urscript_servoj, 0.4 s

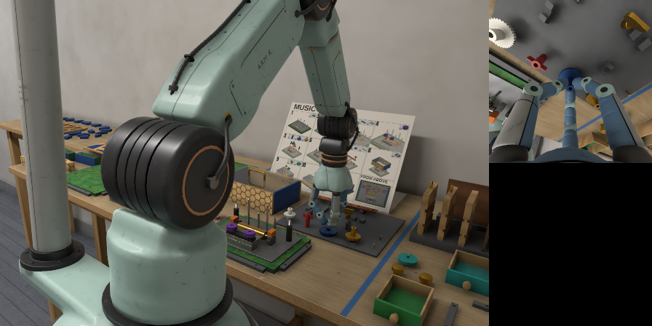R joints -3 42 98 -1 36 83, 523 30 43, 0 -1 -100, 19 -98 0, 7, tips 0 -12 146, 10 6 147, -10 5 147. Torso joints 322. Base. Camera -289 -337 466, 75 59 -30, 62 -78 1
servoj([-0.0581, 0.7391, 1.7073, -0.0150, 0.6307, 1.4491])
rq_move(242)
set_thumb([0.000, -0.012, 0.146])
set_index([0.010, 0.006, 0.147])
set_middle([-0.010, 0.005, 0.147])
set_torso([0.322])
set_base([0.000, 0.000, 0.0000])

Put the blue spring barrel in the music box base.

servoj([-0.0653, 0.6747, 1.7181, -0.0145, 0.6842, 1.4554])
rq_move(255)
set_thumb([0.000, -0.008, 0.144])
set_index([0.004, 0.002, 0.143])
set_middle([-0.003, 0.002, 0.144])
